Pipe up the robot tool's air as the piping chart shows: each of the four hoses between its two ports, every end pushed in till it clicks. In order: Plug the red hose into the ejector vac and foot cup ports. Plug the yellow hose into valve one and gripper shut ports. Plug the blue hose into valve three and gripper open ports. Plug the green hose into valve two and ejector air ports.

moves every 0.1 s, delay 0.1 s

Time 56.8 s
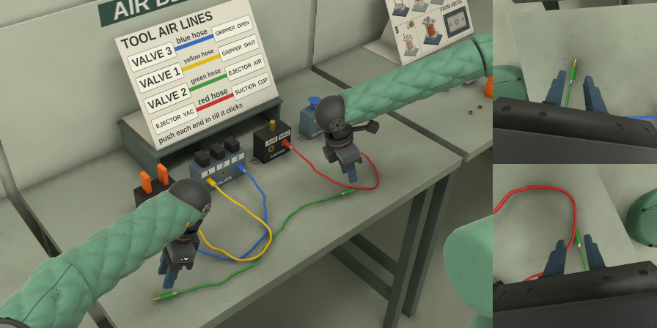C539 R566746537529595510534500406030e668647531 L456747452471595489465500594030e426659345

L501497497500500500500
hold
L500499499
hold
R500499498
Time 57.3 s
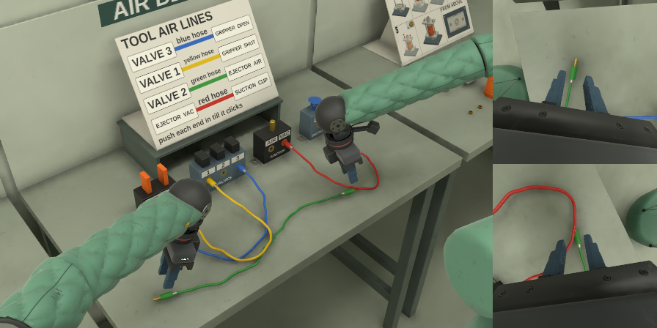C539 R566746536529595510534500406030e669647531 L456746452471595489465500594030e426659345

hold
hold
hold
L500514498
L500530497500499500500
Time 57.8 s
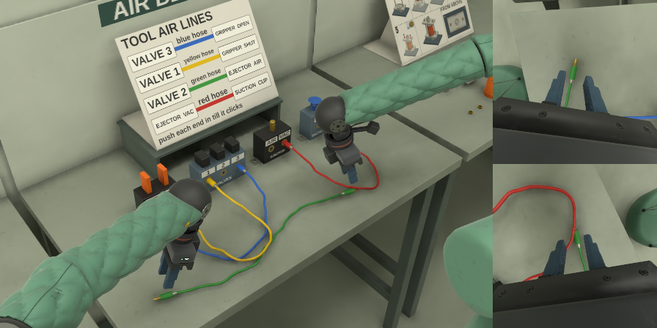C539 R566746536529595510534500406030e669647531 L456746452471595489465500594030e426659345

R500498499 L499535497
L499527499
L500515499
hold
hold
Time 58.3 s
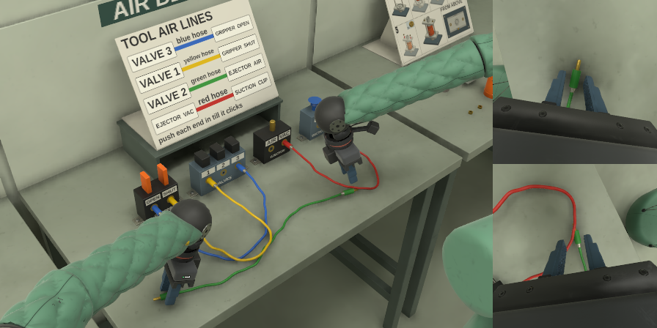C539 R566746536529595510534500406030e669647531 L456760451471595489464500593030e424666347

L501498498500500500470
hold
L500499499
hold
hold
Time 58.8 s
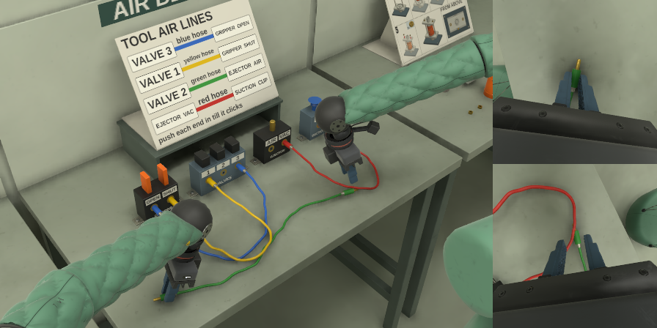C539 R566746536529595510534500406030e669647531 L456760451471595489464500593012e424666348

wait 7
R490494491500496500500 L493493492e500497495
R479489482500491500500 L484487485
R469485473501487500500 L473486478
R465484469501486500500e458484500 L468490474
R463489469500485500500e456487501 L467494473
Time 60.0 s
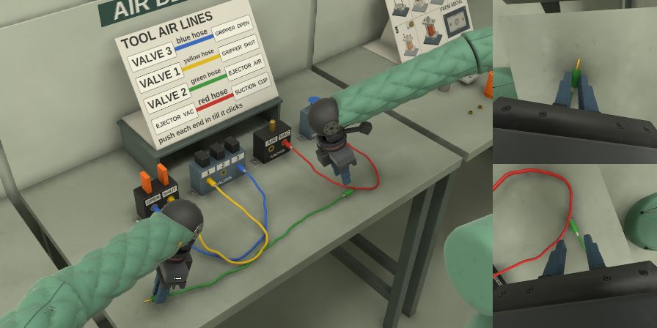C539 R558742529528595515546500411030e657640530 L448756445472595489464500593012e423665336

R466496473499485500500e456491501 L468495475
R478509482499490500500e465498503 L474496479
R492518492e477506505 L481496484
R500515498e485507505 L490497491
R502505500e492505504
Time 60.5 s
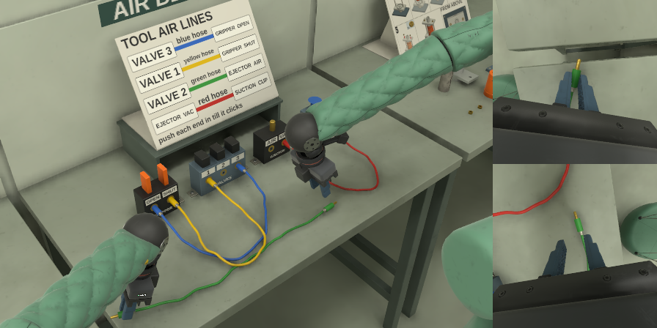C539 R546744520525595519560500420030e645638530 L435754435472595489464500593012e422666324

hold
hold
hold
hold
R501498500
L501499500
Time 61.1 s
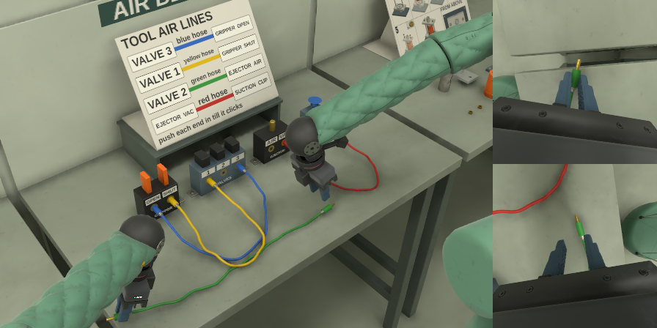C539 R546746520525595518560500420030e645639531 L434754435471595489464500593012e422666322

hold
hold
hold
hold
R502500499501499500500
R509507499501496500500
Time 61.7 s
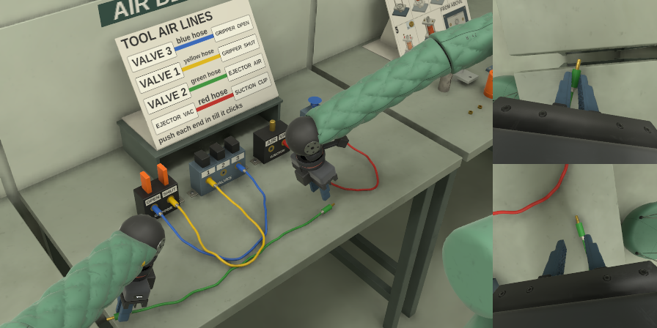C539 R546746520525595519561500421030e645639531 L434755435471595489464500593012e422666323

R516516498500493500500
R514521498500493500500
R508523499
R502522500
R500519500e489513508 L500499499
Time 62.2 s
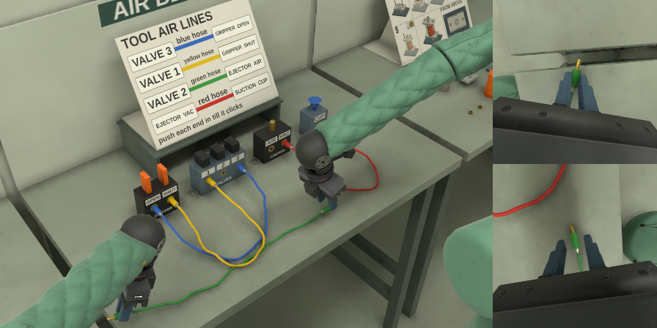C539 R551757520523595521567500426030e646643533 L435754435471595489464500593012e422666323

R500510499e492511506
Re495506504
R501498499
R501499499500500501470
hold
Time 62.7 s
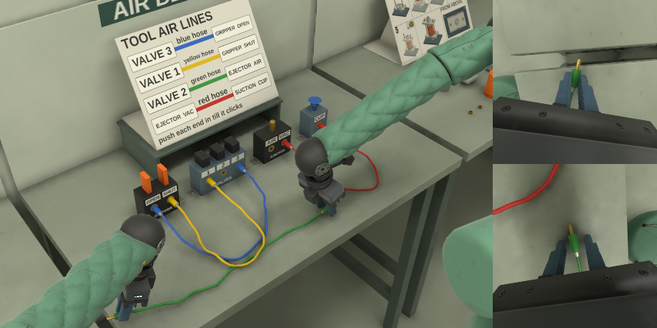C539 R551760520523595521567500426030e645645534 L435754435471595489464500593012e422666323

hold
hold
hold
hold
R504483494 L505491494
R509467489 L510483488
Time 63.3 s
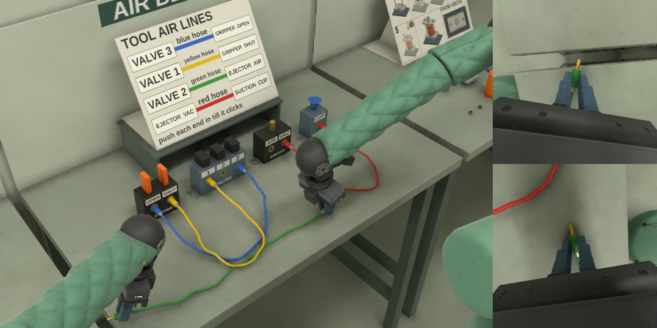C539 R551758519523595521567500426013e647644534 L435754434471595489464500593012e422666322

R515457480 L518473478
R520459474 L524468469e505489477
R523461471500500499500 L527465464e507487473
R522465473500499499500 L528465467500501500500e507488474
R516468481500495499500 L531468480500504500500
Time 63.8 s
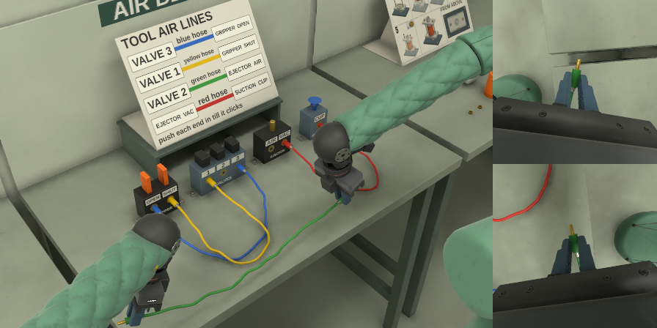C539 R560740509522595522567501426013e658638529 L445740422471595489464499593012e425661311

R510472491500491500500 L533472498500508500500
R499483506501486501500e509504500 L529483523500512500500
R490495519501482501500 L523493543501515500500
R484501527501481501500 L519500554502516500500e499493552
R483502527501480502500 L519502555503517500500e501495553
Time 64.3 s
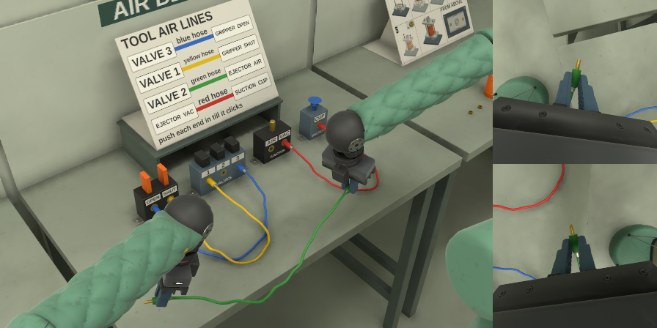C539 R560732510516595527582502443013e666637526 L459731430469595496482498598012e427655316

R484501525501481502500 L519501552503516500500e502498550
R484500523502481502500 L519500551503516500500e502502549
R482499524502480503500 L519500553503517500500e504503551
R482500525501480503500 L518501553503517500500e504505548
R482501526500481502500 L518502553503516499500e505507547
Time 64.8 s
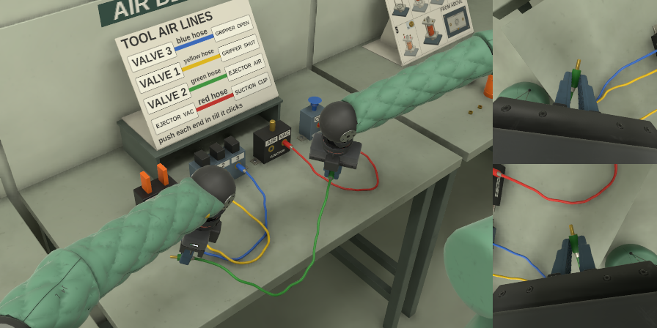C539 R550733525501595532597506477013e668644530 L469733461470595510514494599012e429653346

R483501524500481502500 L518502553503516499500e506509546
R482501524501481503500 L518501553503517499500e508510546
R483501523501481503500 L518501551503517499500e508513544
R482500524500480502500 L519501553503517499500e509513544
R483500523500481502500 L518501552503516499500
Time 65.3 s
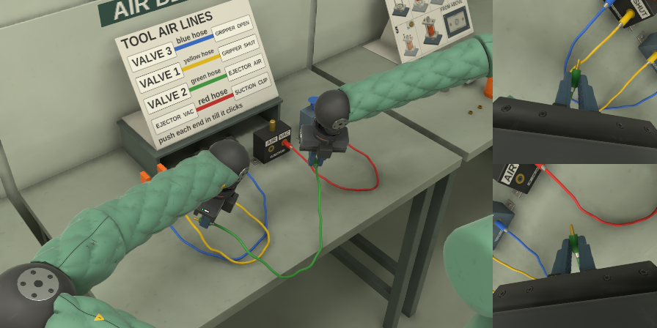C539 R542734537489595530599509508013e670649532 L478734486476595520539491592012e432655364

R483501523500481502500 L519501553503516499500
R483501523500481503500 L518501552503516499500
R482500523500480503500 L519500552503516499500
R483501523499480502500 L519501552502516499500e516518543
R483502523499481502500 L518503551502516499500e518519544
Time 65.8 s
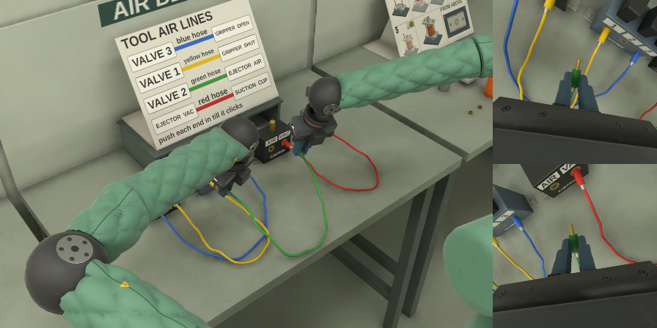C539 R532736551475594522589513544013e669655535 L488736516485595529565487575012e440663388

R484507522499483502500 L516507548502515499500e517523541
R485515518500487502500 L510516539502512499500
R487525515500491501500 L504525529502508499500
R491529510500495500500e481515510 L498529518
R494526506e482508507 L496527508501501500500
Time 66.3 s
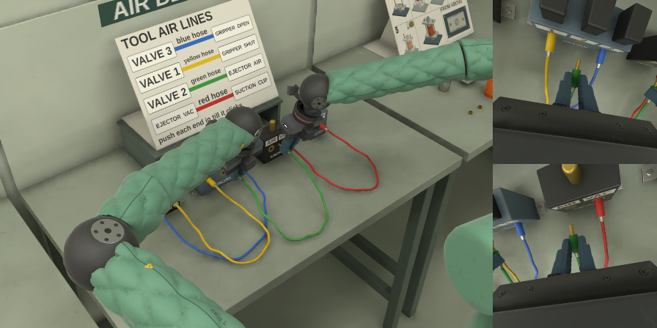C539 R525746561469594515577515562013e664661538 L493745535493594533577484562012e445673402

R498516502e486501504 L498516502
L499505499
hold
hold
hold
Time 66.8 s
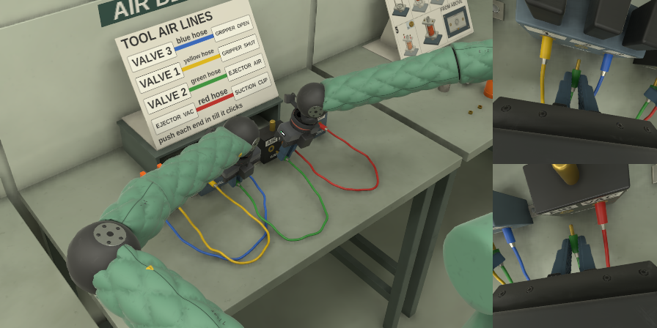C539 R524750562469594515577516562013e662661539 L492750536492594534577484561012e445675403

hold
R499499498
R499498498 L499498498
hold
hold
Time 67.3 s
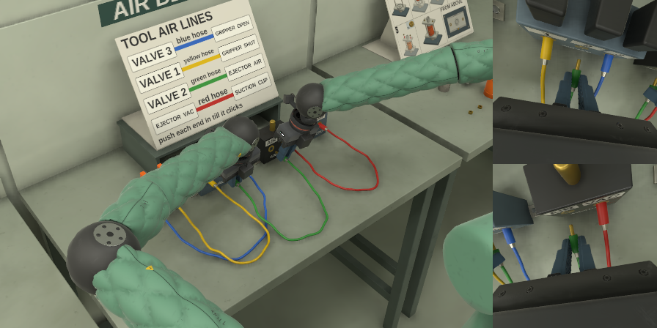C539 R524750562469594515577515562013e661660539 L492750536492594533577484562012e445675403

hold
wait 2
R497498503 L497498503
R494498507 L494499507
R493498507 L494499507
R495499504 L496499504
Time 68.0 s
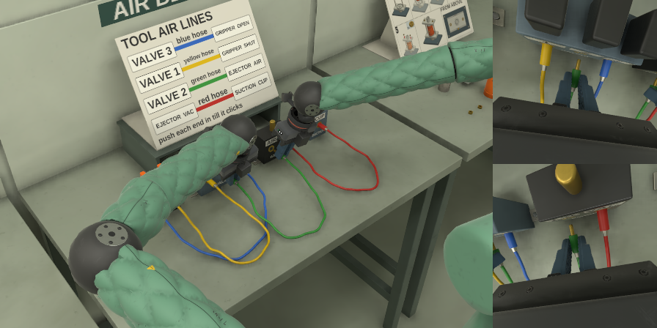C539 R522751564469594515577515562013e659660539 L490750538493594533577484562012e446676404

R497498502 L497498502
R498497502 L498498502
R498497502 L498498502
R498498502 L497498502
R498498501
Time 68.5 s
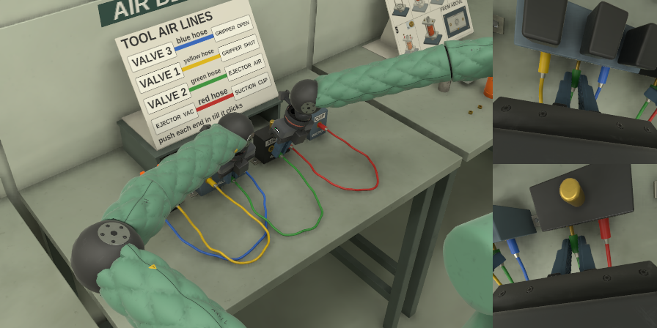C539 R521750566469594515577516562013e658660539 L489750540492594533577485562012e446677405

L499498501
R500498500
hold
R499498500
R498498501 L498498502
R497498503e488498501 L497498503
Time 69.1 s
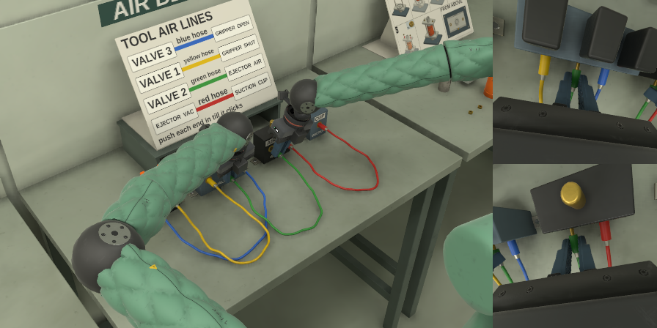C539 R520750566469594515577516562013e657660539 L488750540493594533577485562012e446677405

R496498505501500501500e487497501 L496498505
R495498506e486497501 L496498505
R495498505e485496501 L496498505
R494498506e484497501 L494498507
R494498506e487498501
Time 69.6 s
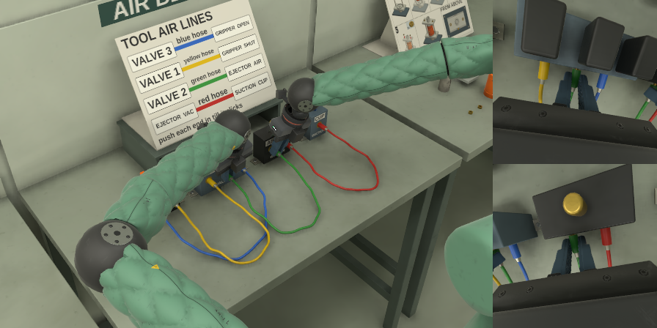C539 R519750568470594514577516562013e654657539 L487750542493595532577485562012e447678407

hold
hold
R499498501 L499499501
R500498499501500501517 L501499499502500501518
hold
